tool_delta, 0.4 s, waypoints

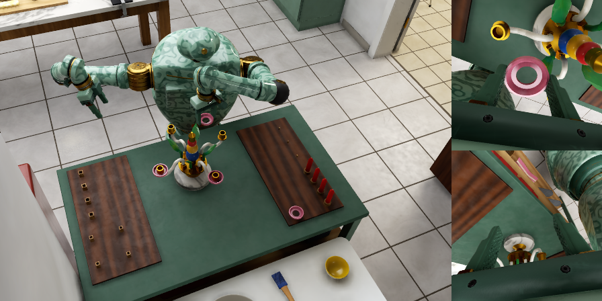R -432 1268 1218, 34 94 -3, 11 0 99, 70. L -22 1247 1159, 0 100 1, -83 0 -56, 54. Base. Camera 1509, 3 78 63, 100 -4 0

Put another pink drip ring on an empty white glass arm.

R500500500500500500500 L415581522499499525490
